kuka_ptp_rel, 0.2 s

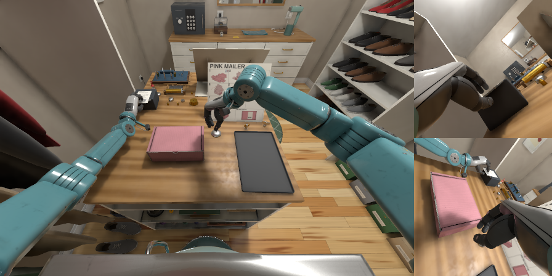R joints 75 25 -66 96 62 -73 27, 516 -24 141, -11 3 -99, 76 65 -7, 14, tips 15 32 124, 21 61 125, 4 61 126. L joints 49 25 -36 44 65 19 -24, 756 351 78, 85 6 -53, -53 -3 -85, 20, tips 15 -29 124, 21 -64 126, 4 -65 125. Torso joints 327. Base. Head 0 50. Camera 138 0 518, 64 0 -77, 0 -100 0

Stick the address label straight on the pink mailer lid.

R: GRIP(14.4)
L: GRIP(12.0)
L: SET_thumb({thumb_x 0.1, thumb_y -1.1, thumb_z 0.0})
L: SET_index({index_x 0.0, index_y 3.3, index_z 0.1})
L: SET_middle({middle_x 0.0, middle_y 1.8, middle_z 0.1})
